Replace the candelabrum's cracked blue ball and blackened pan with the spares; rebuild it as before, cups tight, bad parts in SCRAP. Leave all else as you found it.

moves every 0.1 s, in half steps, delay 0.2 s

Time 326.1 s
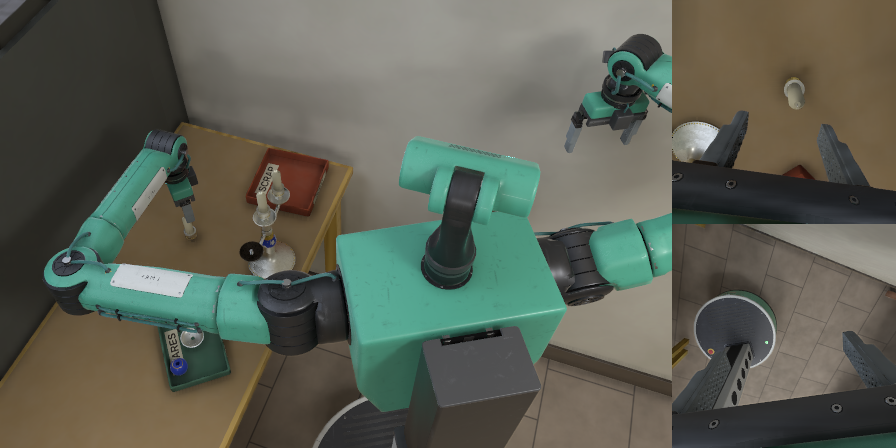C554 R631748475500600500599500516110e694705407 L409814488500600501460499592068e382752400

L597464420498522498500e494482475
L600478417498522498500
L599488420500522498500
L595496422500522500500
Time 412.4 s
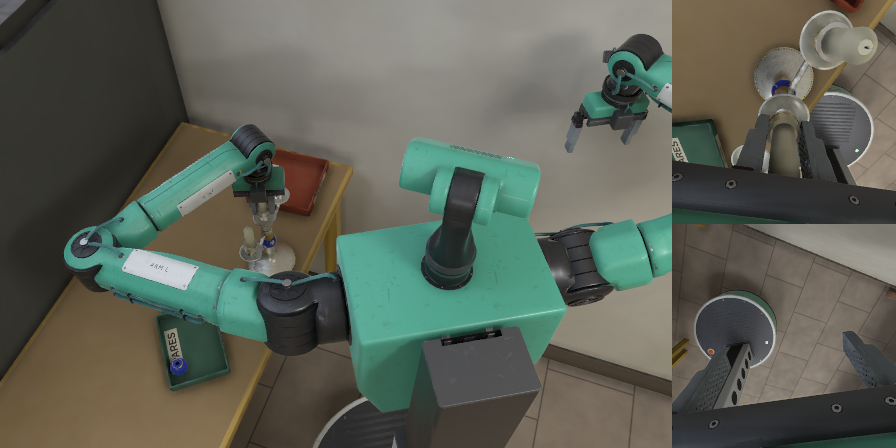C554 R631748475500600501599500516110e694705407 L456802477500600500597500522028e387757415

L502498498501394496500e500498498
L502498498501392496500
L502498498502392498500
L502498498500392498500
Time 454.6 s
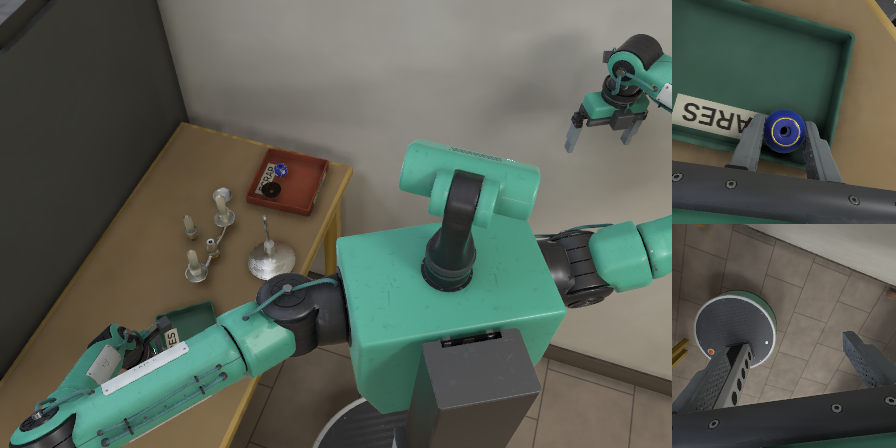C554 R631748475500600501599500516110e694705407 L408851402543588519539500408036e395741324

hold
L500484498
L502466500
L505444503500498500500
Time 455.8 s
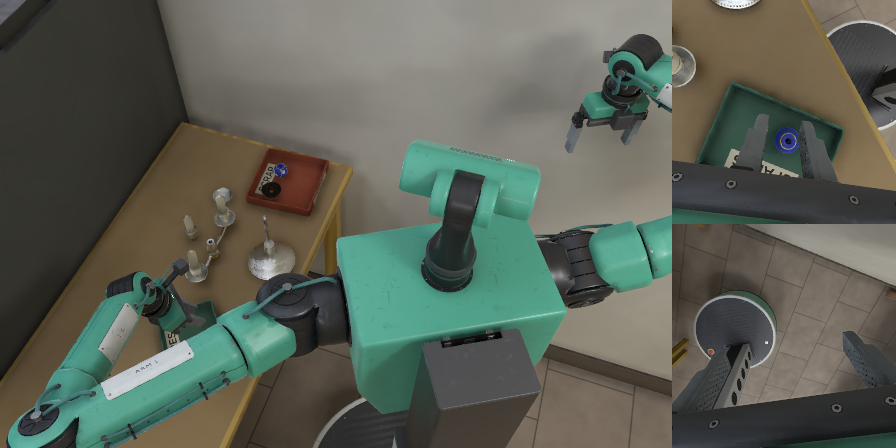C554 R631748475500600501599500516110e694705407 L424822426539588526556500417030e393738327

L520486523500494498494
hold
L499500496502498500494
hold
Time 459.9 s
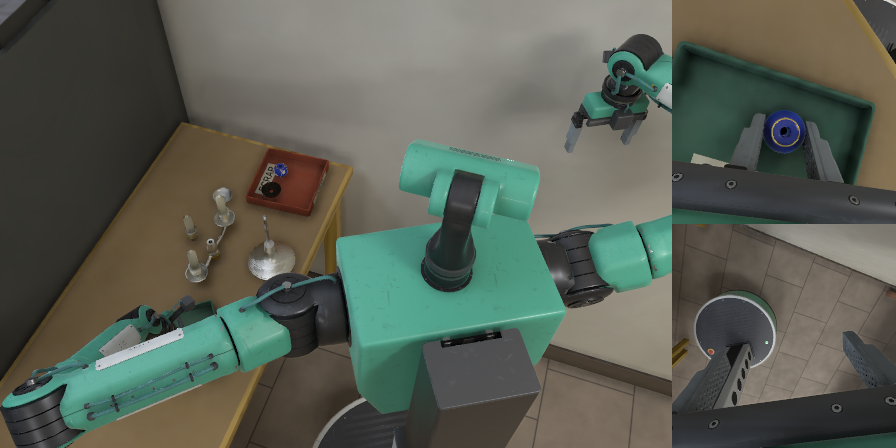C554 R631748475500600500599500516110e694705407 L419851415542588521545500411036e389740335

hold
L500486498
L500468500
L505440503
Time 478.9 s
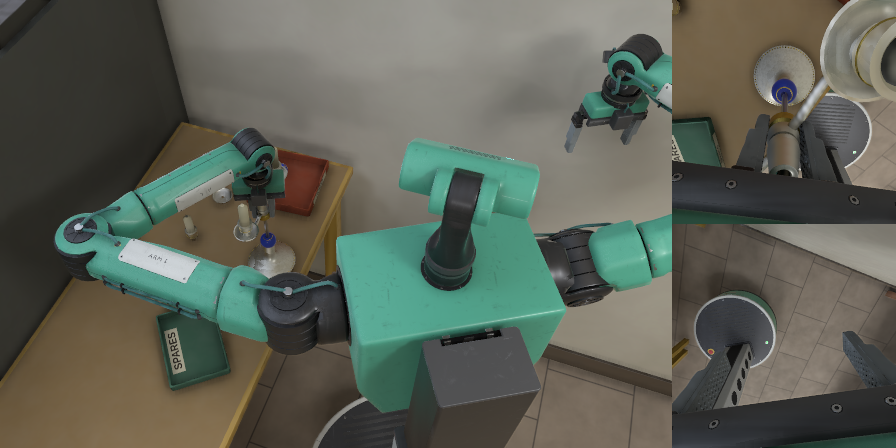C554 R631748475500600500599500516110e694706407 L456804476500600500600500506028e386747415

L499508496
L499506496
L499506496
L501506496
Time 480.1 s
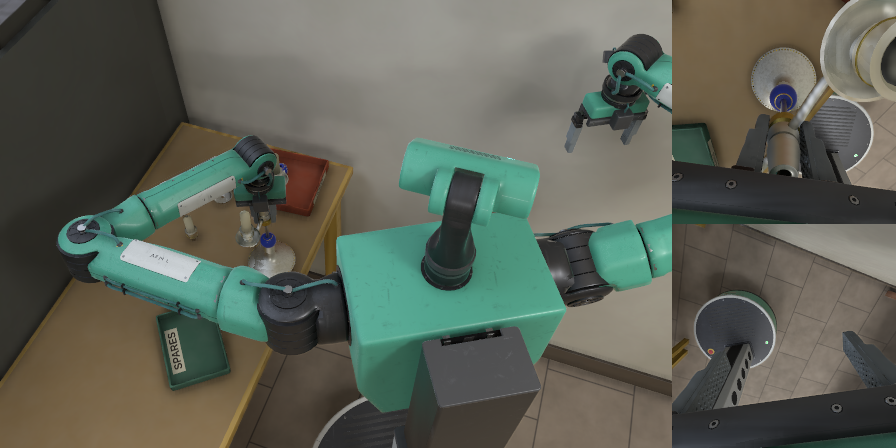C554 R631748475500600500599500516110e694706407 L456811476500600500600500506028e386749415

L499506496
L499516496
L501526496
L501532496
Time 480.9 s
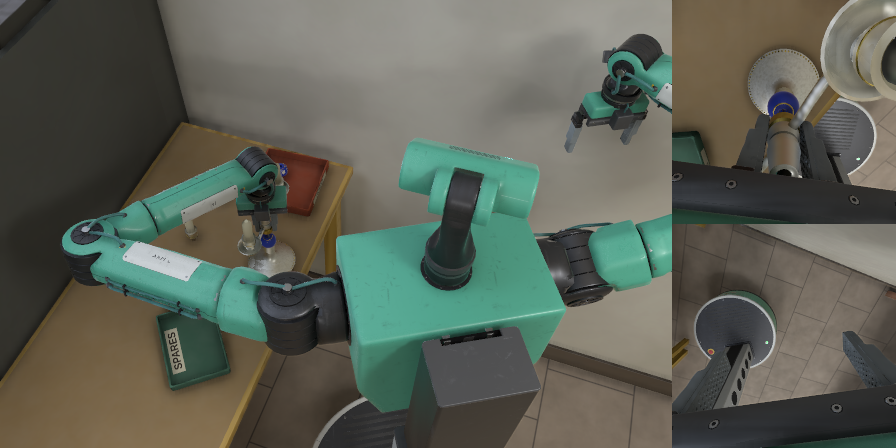C554 R631748475500600500599500516110e694706407 L456821476500600500600500506028e387753416

L501512496
L501508496
L501504496
hold
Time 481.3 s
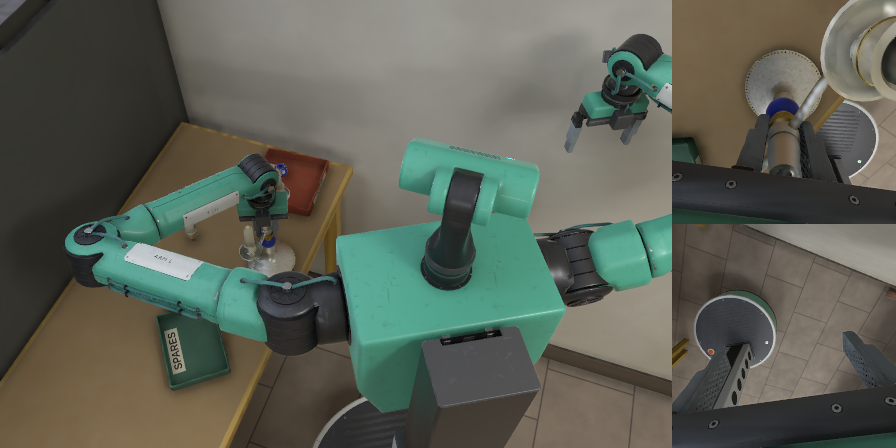C554 R631748475500600500599500516110e694706407 L456825476500600500600500506028e387755416

hold
L499500496500500500514
hold
hold
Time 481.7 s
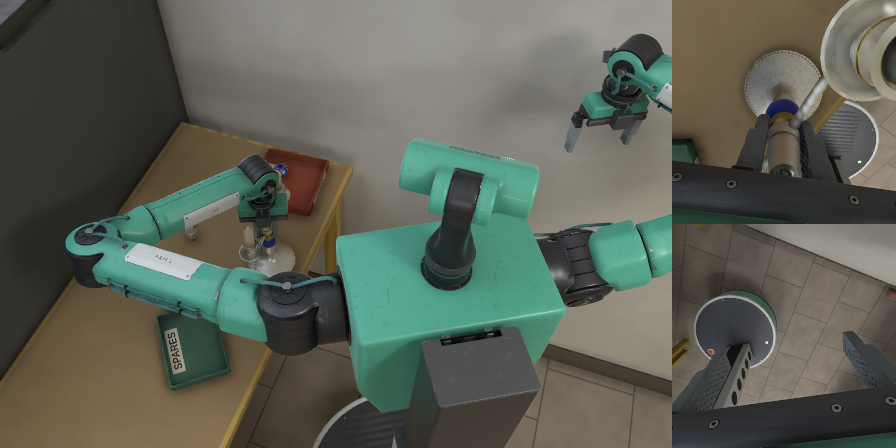C554 R631748475500600501599500516110e694706407 L456825476500600500600500506038e387755416

hold
hold
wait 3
L502484498
L500466498e498482500
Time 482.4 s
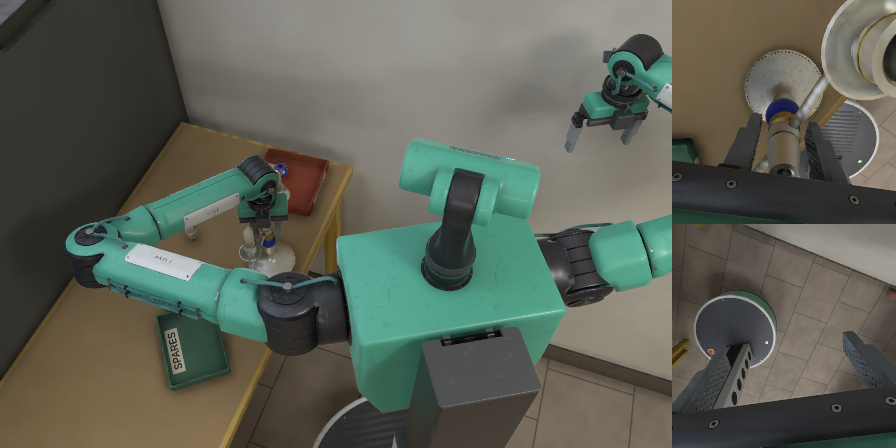C554 R631748475500600501599500516110e694705407 L456825476500600500600500506042e387755416

L500436498e498470500
L500410498
L498390500
L493384507
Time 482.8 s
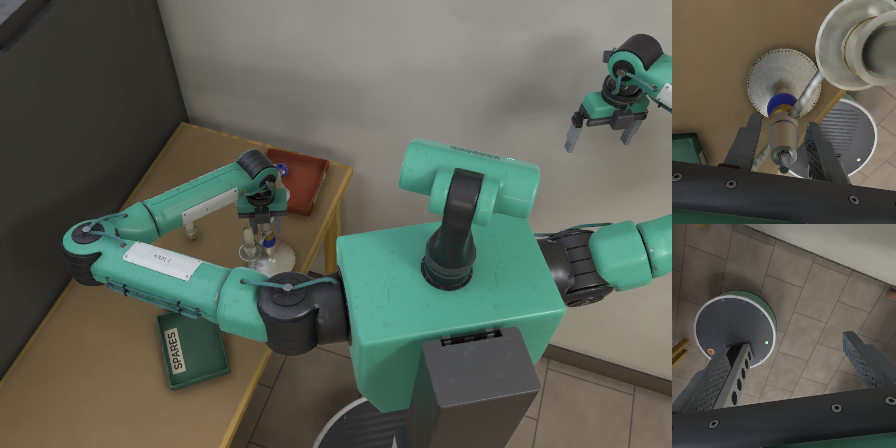C554 R631748475500600500599500516110e694705407 L456816476500600500600500506042e386750415

L480392525500496500500
L463412548500494500526
Re498498502 L447442575500494500500e510476523
L434470594500494500500e513486530
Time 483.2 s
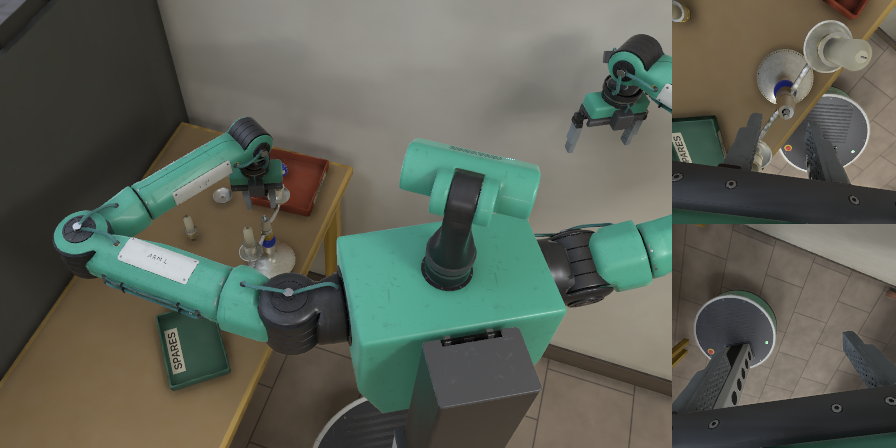C554 R631748475500600501599500516110e694705407 L453793480500600501600500508042e386743416

L429500600500494500500e516496534
L429526598500492500500
L432550594500492500500
L435566589500492502500
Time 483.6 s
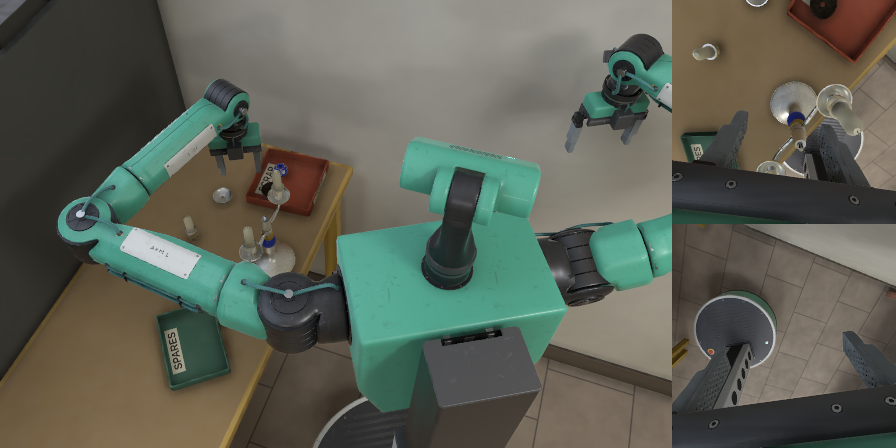C554 R631748475500600501599500516110e694706407 L440789500500600500599500512068e390742423

L442586580502494502500
L450598569502494502500
L458610557502492502500
L467618546502492502500
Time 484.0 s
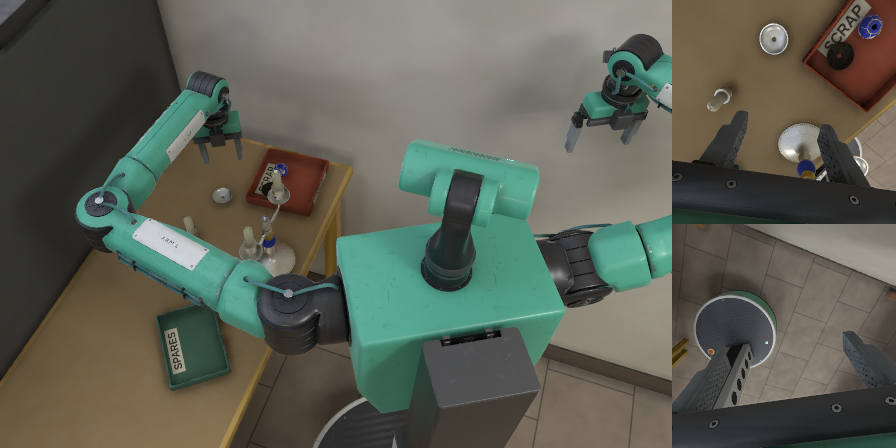C554 R631748475500600501599500516110e694706407 L427804518501600499599500517068e395748432

L475622532502494500500
L481620523502494500500
L488604514502492502500e524540521
L495584505502492502500
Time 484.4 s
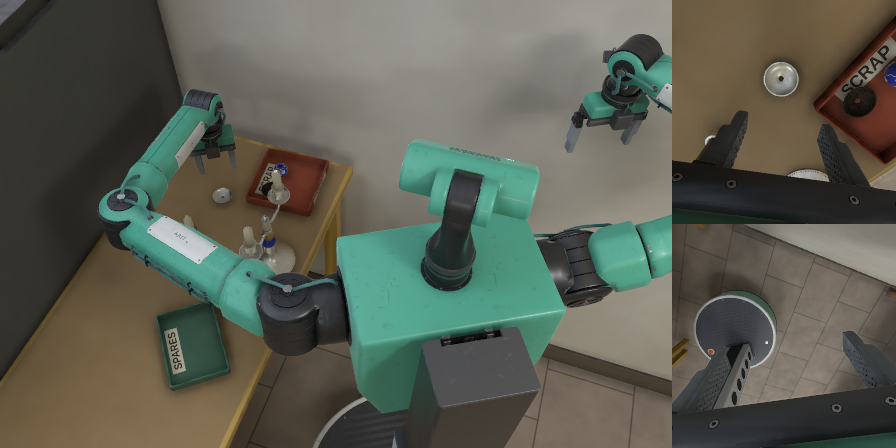C554 R631748475500600501599500516110e694706407 L420828527501600499598499522068e400758438

L498556500
L499538496500498500500
L500516498
hold
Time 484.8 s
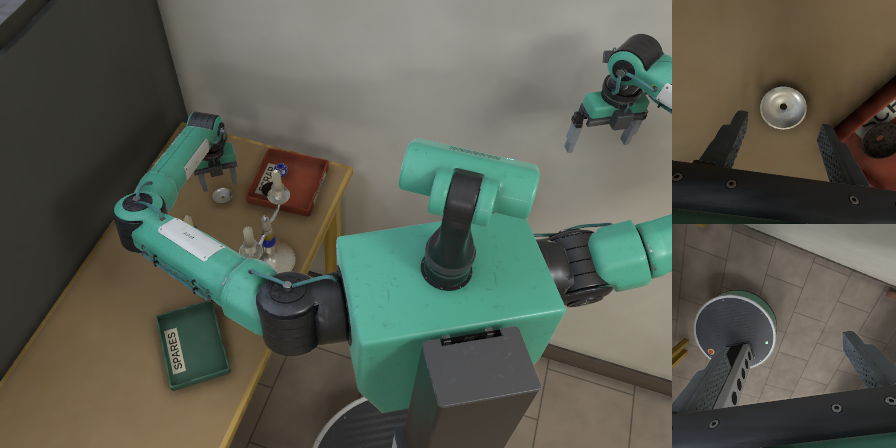C554 R631748475500600501599500516110e694706407 L419843529500600500596500526068e403763440

hold
hold
L500506498
L500516498
L500528498
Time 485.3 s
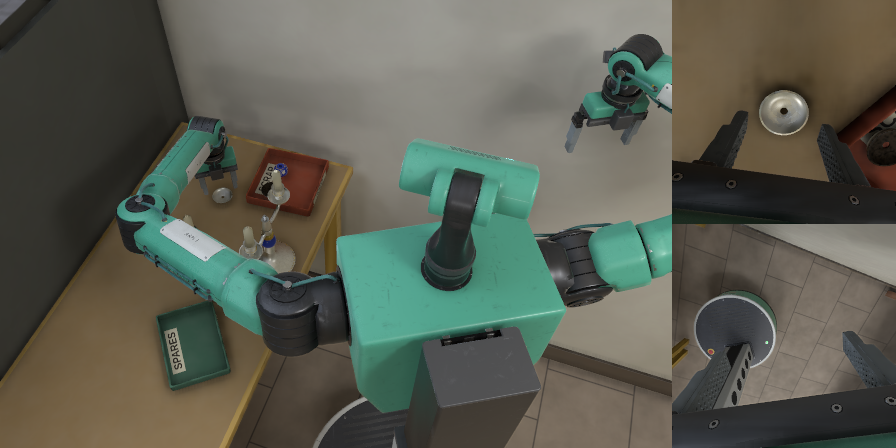C554 R631748475500600501599500516110e694706407 L419845529500600500596500526068e403764441

L500536498
L498532498
L499522496
L500508498
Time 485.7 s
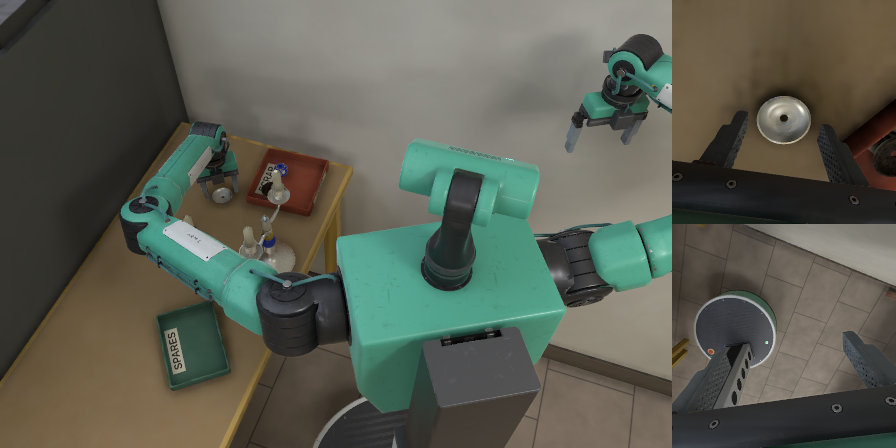C554 R631748475500600501599500516110e694706407 L419851529500600500596500526068e405767441

L500502498
hold
hold
L500498498500500500495
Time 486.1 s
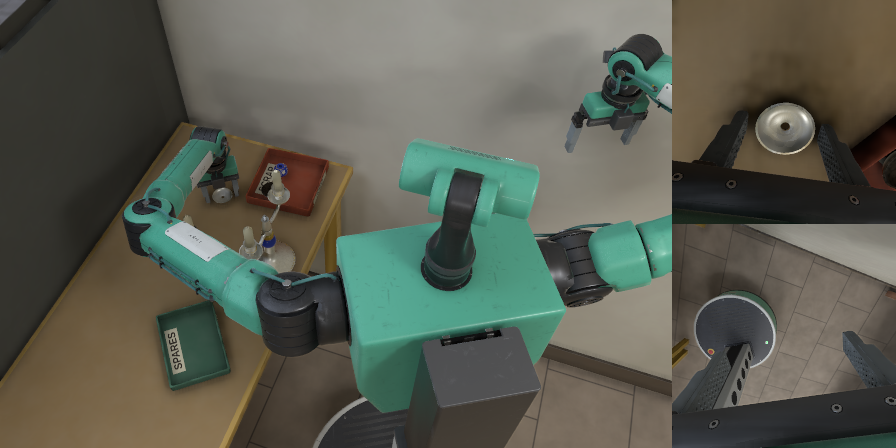C554 R631748475500600501599500516110e694706407 L419854528500600500596500526068e405768442

hold
L500498498500500500495
hold
L500498498500500500495
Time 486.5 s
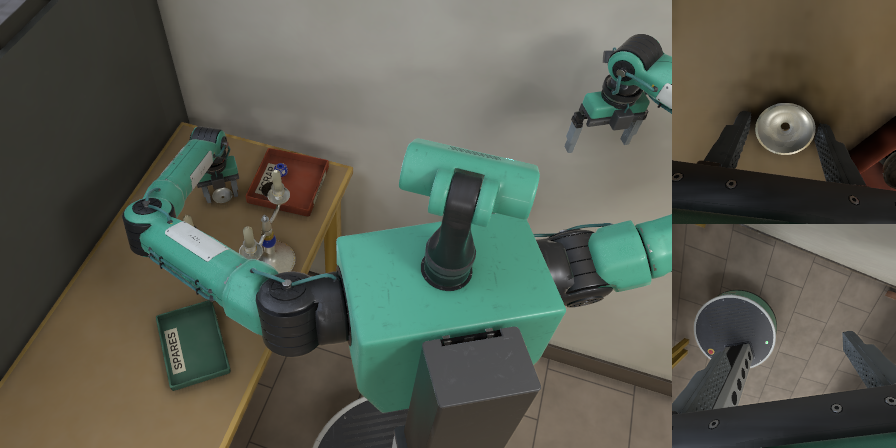C554 R631748475500600501599500516110e694706407 L419854528500600500596500526058e405768442

hold
L500498498502500500495
hold
hold
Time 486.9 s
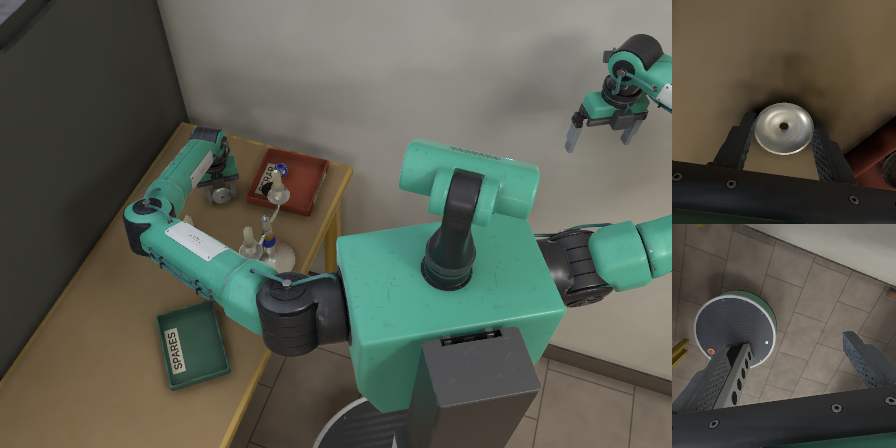C554 R631748475500600500599500516110e694706407 L419854528500600500596500526053e405768441

hold
L502484498
L501468496500498500500
L508440487500492500500
L516420473498484500500
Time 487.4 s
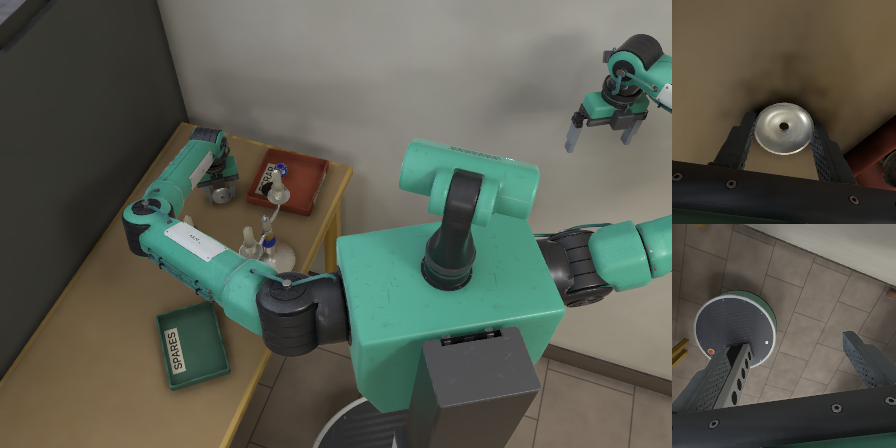C554 R631748475500600500599500516110e694706407 L419852528500600500596500527053e404767441

L531406455500472500500
L543404439500462500500
L549408425498458500500
L552414421498458498500
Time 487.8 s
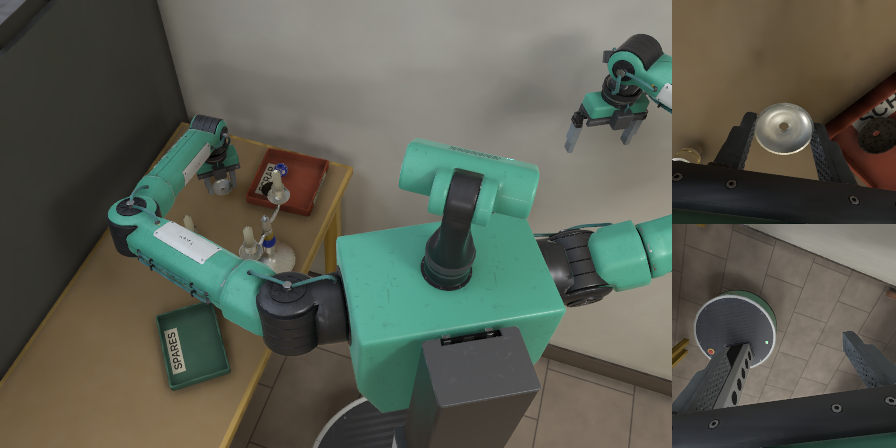C554 R631748475500600500599500516110e694706407 L424835522500600501591500541053e396759433

L556420418498458498500e473466460
L559424414498456498500e475466459
L563428409498456500500
L564434409498458500500
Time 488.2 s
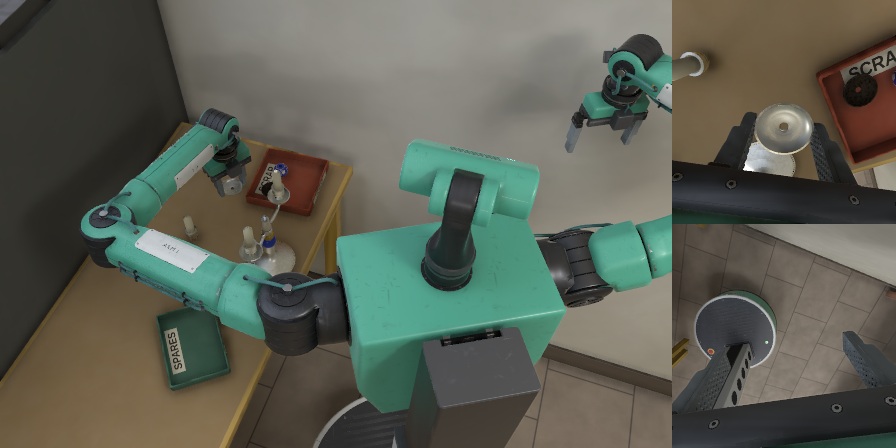C554 R631748475500600500599500516110e694706407 L435818506500600501575500567053e390751423

L563442411498458498500
L559454414500456498500
L553470423500458498500
L541486439498462498500
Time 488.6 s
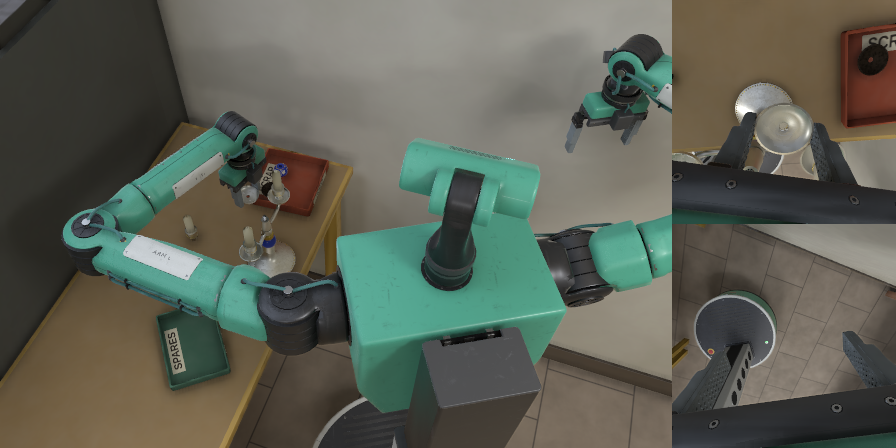C554 R631748475500600500599500516110e694706407 L448805487500600501550500586053e387748417

L526502461498470500500
L513514480498480500500
hold
L502504498
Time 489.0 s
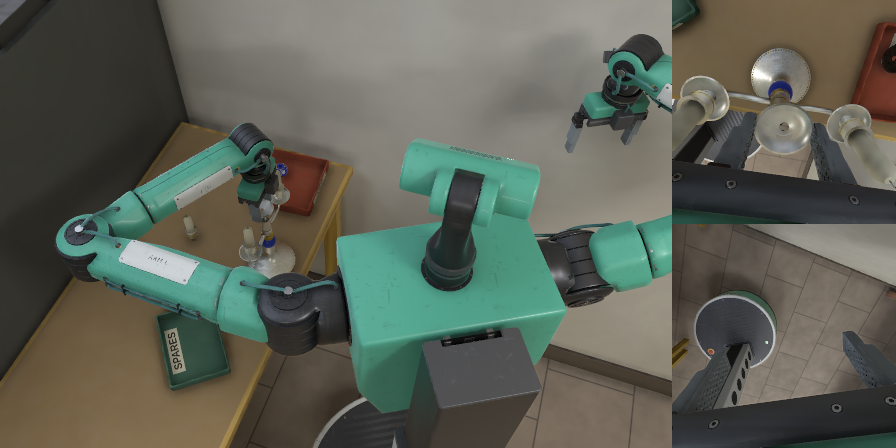C554 R631748475500600501599500516110e694705407 L455803477499600500527500596053e386748415

hold
hold
hold
hold
L500500498
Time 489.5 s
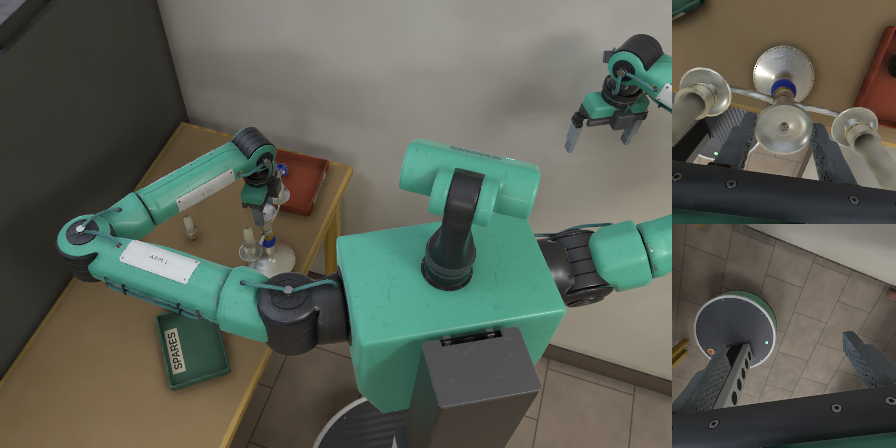C554 R631748475500600501599500516110e694706407 L456804476500600500525500597053e386748416

L500504498
L499508496
L499510496
L500510498
L500508498
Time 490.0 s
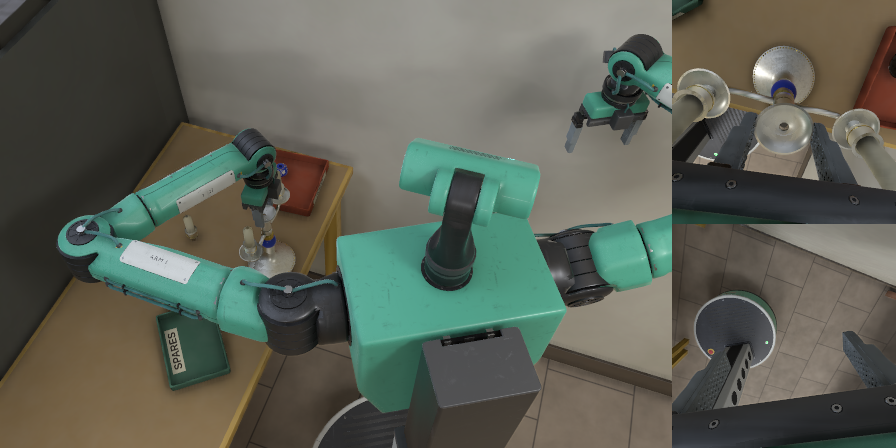C554 R631748475500600501599500516110e694706407 L456806476500600500525500597053e386749415

L500508498
L500508498
L500508498
L500506498
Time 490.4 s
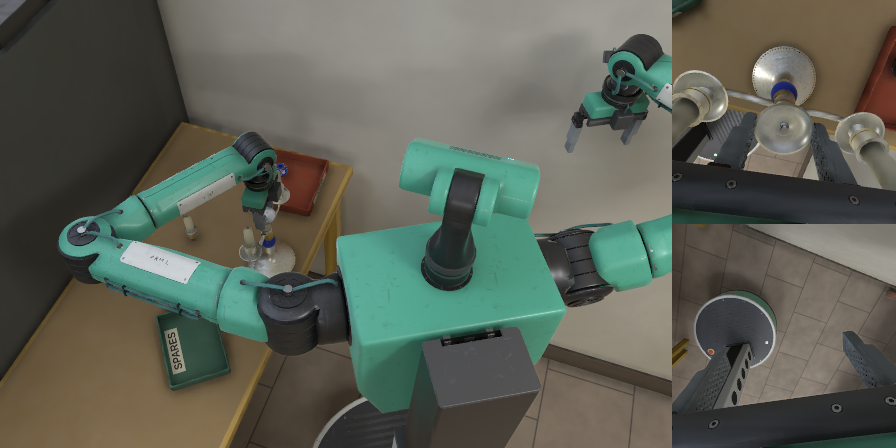C554 R631748475500600501599500516110e694706407 L456808476500600500525500597053e386750415

hold
hold
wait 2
L500498498500500500515
Le500494502
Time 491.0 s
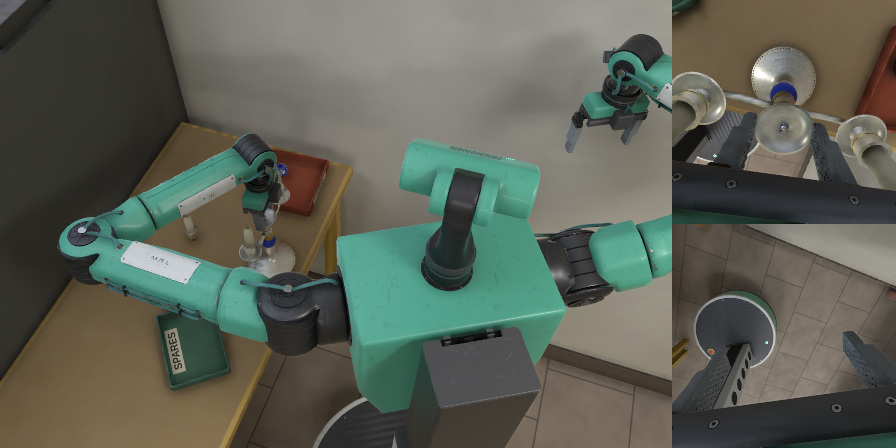C554 R631748475500600501599500516110e694706407 L456809476500600500525500597053e386750415

hold
hold
hold
hold
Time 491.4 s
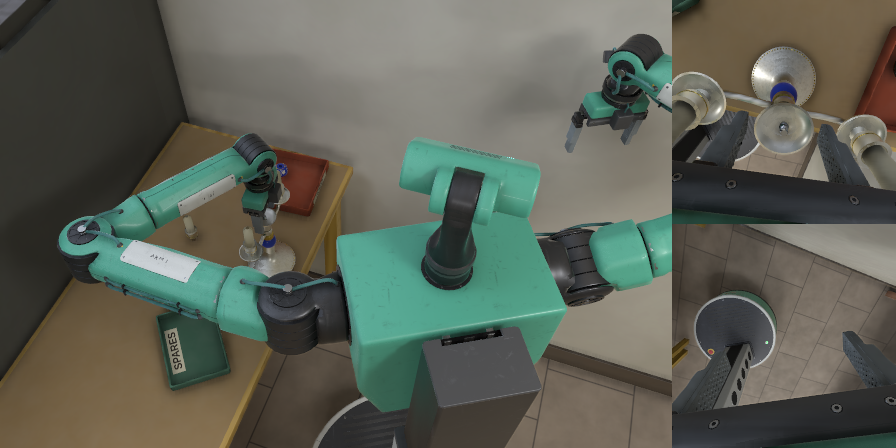C554 R631748475500600501599500516110e694705407 L456809476500600500525500597068e386750415

L500484498
L496472499
L477472506
L454484513500500500495
L421506525
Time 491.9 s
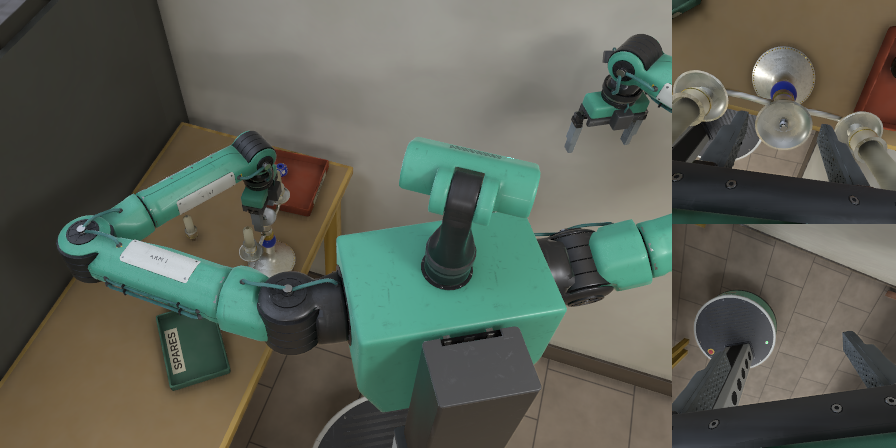C554 R631748475500600501599500516110e694705407 L455806477500600500526500597068e386748414

L394528535502500500495
L381546539
L381552539500500500495
L381558539e496508485
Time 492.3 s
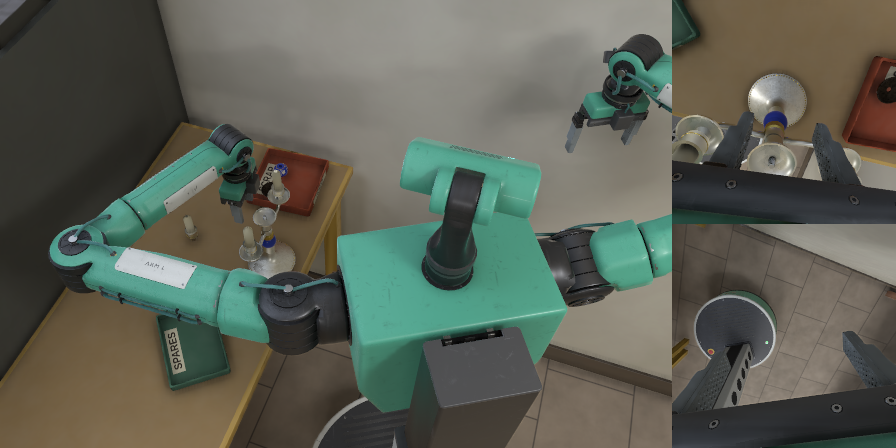C554 R631748475500600501599500516110e694705407 L437809483500600500526500597058e383749407

L386558536502500502495e499508496
L402554532e500508500
L421546525500498502497
L448532516
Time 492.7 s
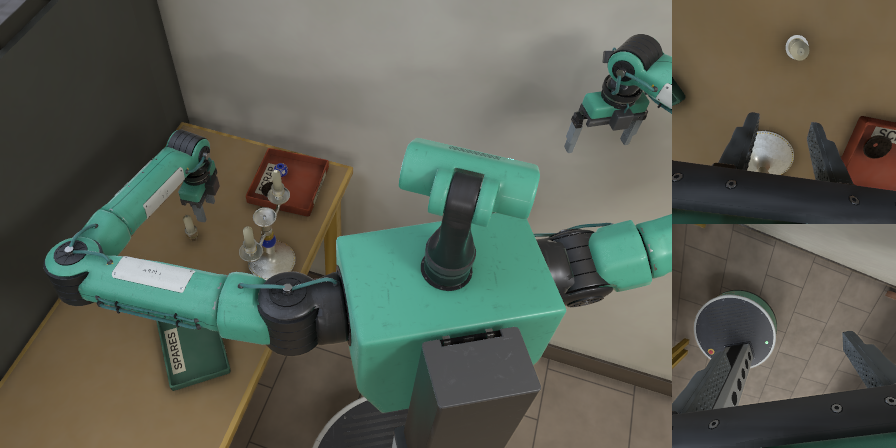C554 R631748475500600501599500516110e694706407 L413821491500600500526500597048e383751405

L471520509502500500500
L486508504
hold
hold
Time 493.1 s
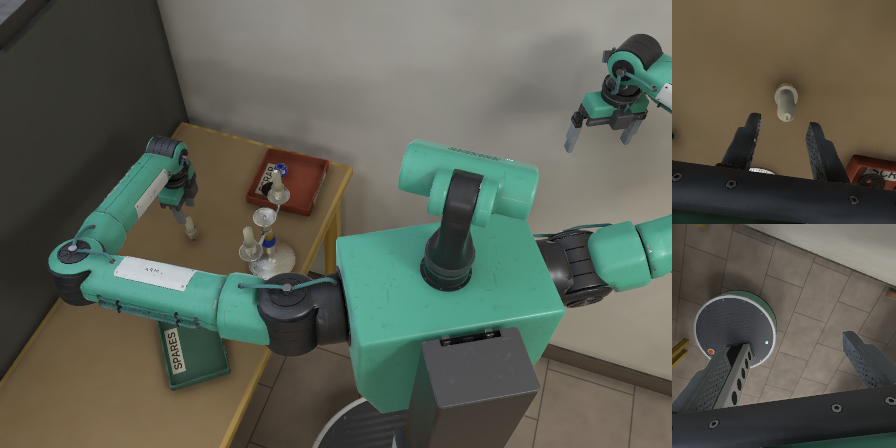C554 R631748475500600500599500516110e694706407 L403827494500600500525500597045e383753405

hold
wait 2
L502498500
hold
hold
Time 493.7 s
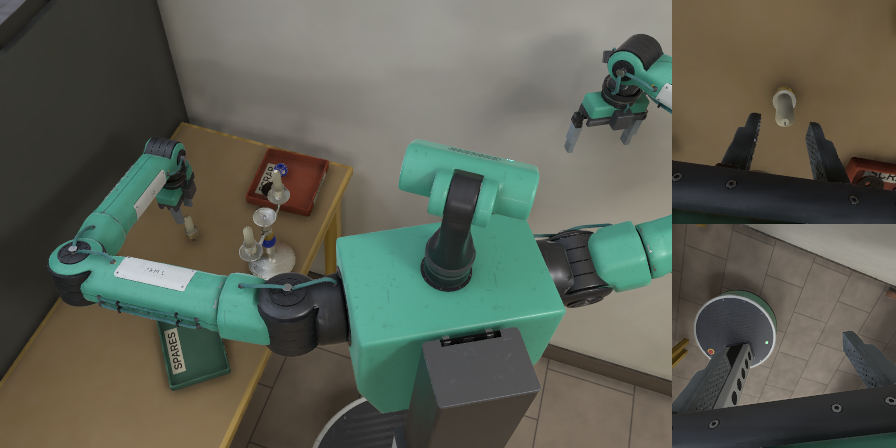C554 R631748475500600501599500516110e694706407 L403827495500600500525500597045e383753406

hold
L502510498
L502522498
L502544498
L502562500
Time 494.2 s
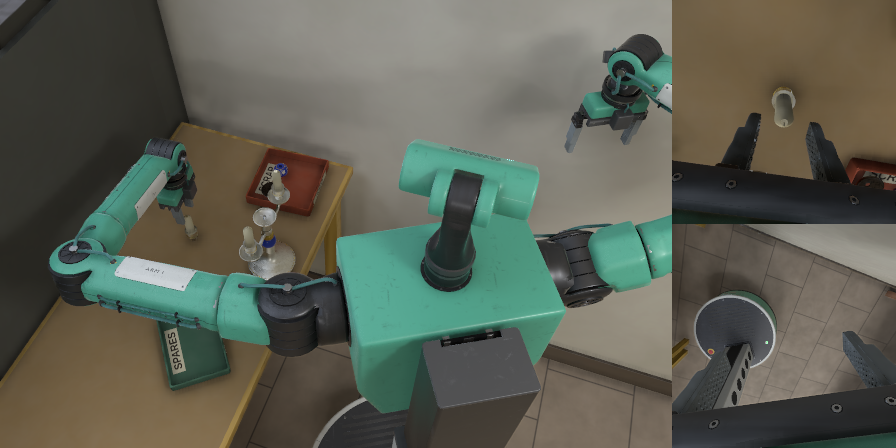C554 R631748475500600501599500516110e694706407 L403830495500600500525500597045e383754406

L502572500
L502570498
L502552498
L502530498
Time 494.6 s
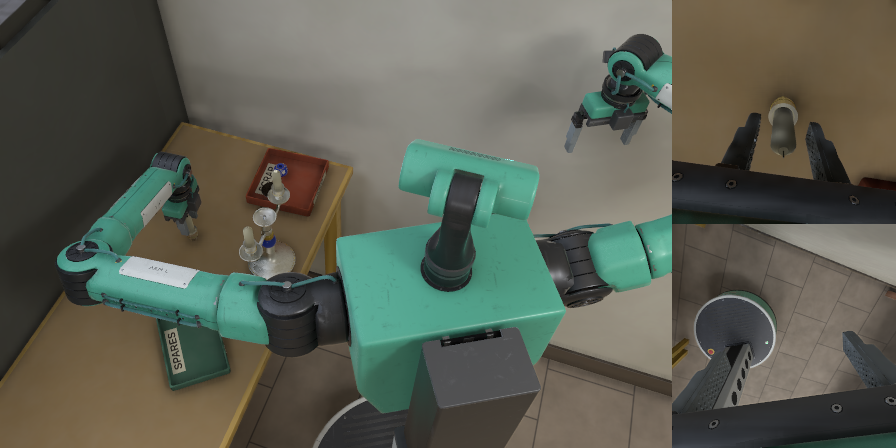C554 R631748475500600501599500516110e694706407 L403844495500600500525500597045e385758409

L500512498
hold
hold
hold
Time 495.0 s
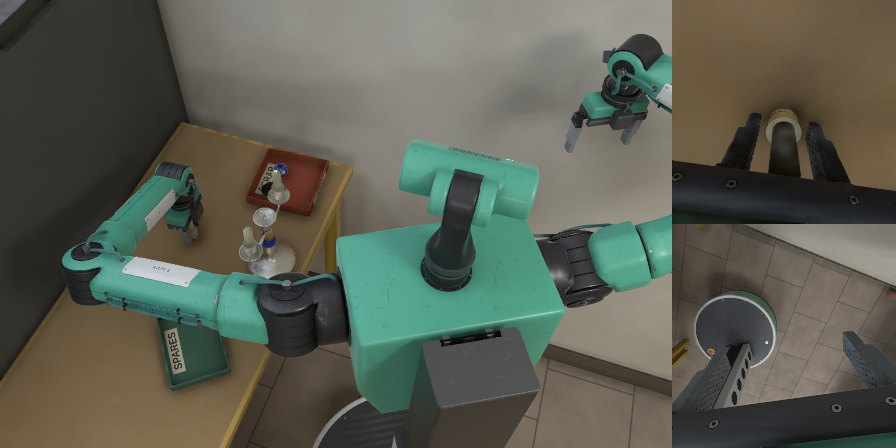C554 R631748475500600501599500516110e694706407 L403848495500600500525500597045e385760410

L500498498
L497498496500500500460
L497498496500500500460
L500498498500500500460
L500498498500500500490
L500498500500500500490
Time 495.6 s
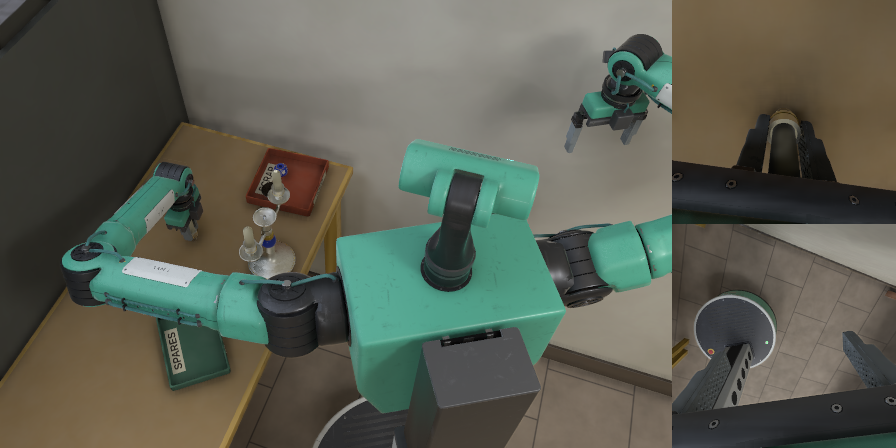C554 R631748475500600501599500516110e694706407 L403848494500600500525500597028e385760409

L500498498500500500490
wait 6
L502482498
L502462498
L506430497
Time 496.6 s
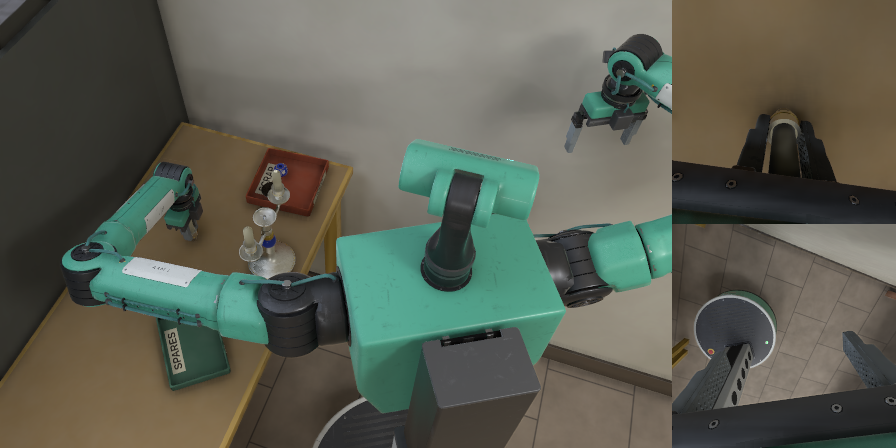C554 R631748475500600500599500516110e694706407 L403847494500600500525500597028e385760409

L515404494500498500500
L534386486e492460485
L553382479500498500500
L575390474500496500500
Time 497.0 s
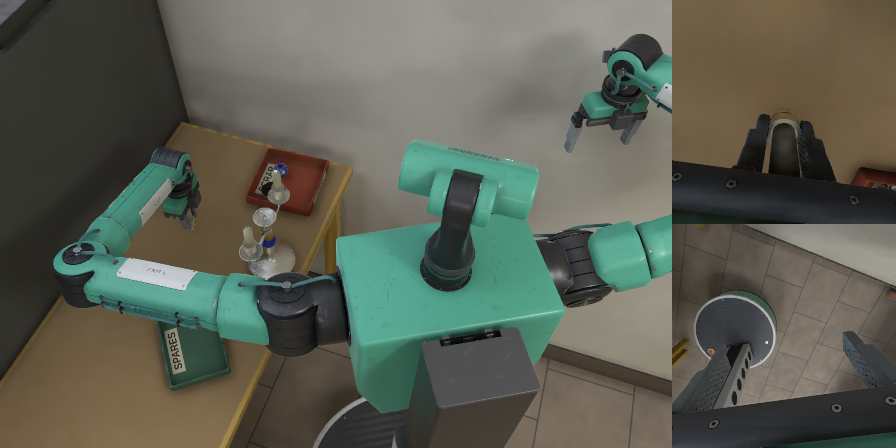C554 R631748475500600500599500516110e694706407 L406830493500600500524500597028e383754405

L588404468498496500500
L602418464
L611432460498498500500
L617446459500496500500
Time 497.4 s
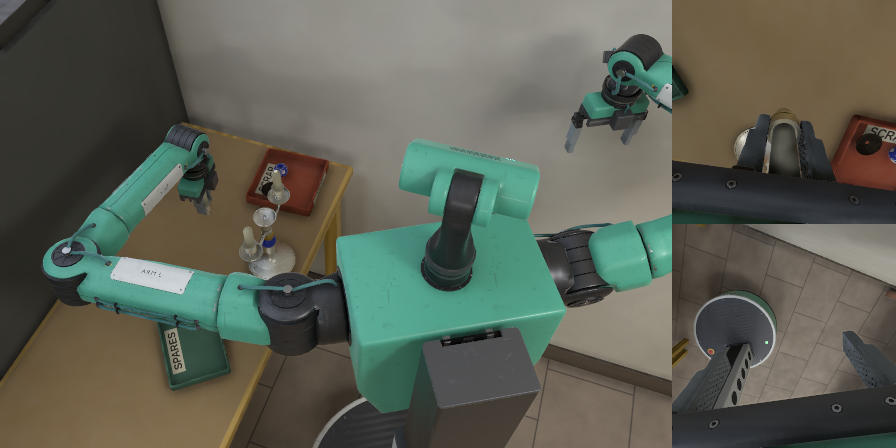C554 R631748475500600500599500516110e694706407 L424809487500600500522500598028e382748404

L617458459500496498500e513486541
L605472463500496498500
L584484470
L559492478
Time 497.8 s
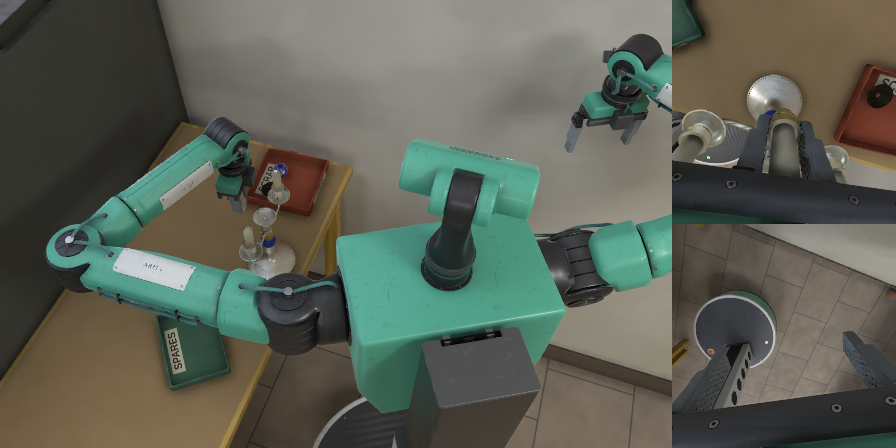C554 R631748475500600500599500516110e694705407 L447800479499600501519500598028e384746411

L536496486500498498500
L517500491
hold
hold
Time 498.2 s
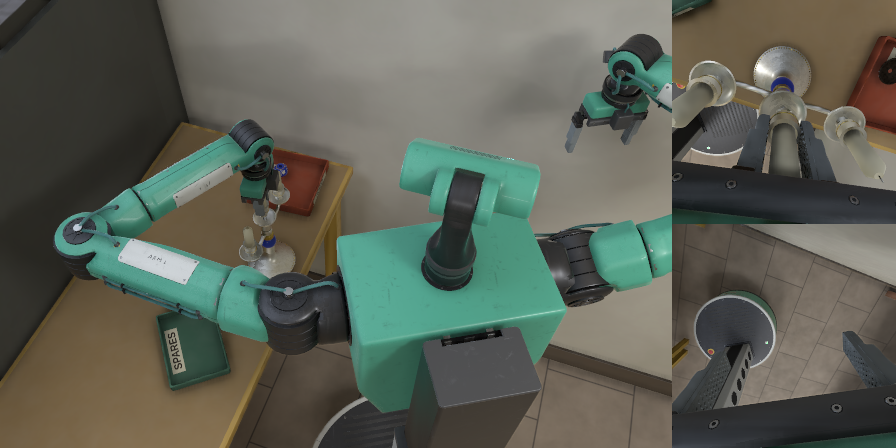C554 R631748475500600501599500516110e694706407 L456799476500600500518500598028e386746415

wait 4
L498498498
hold
hold
hold
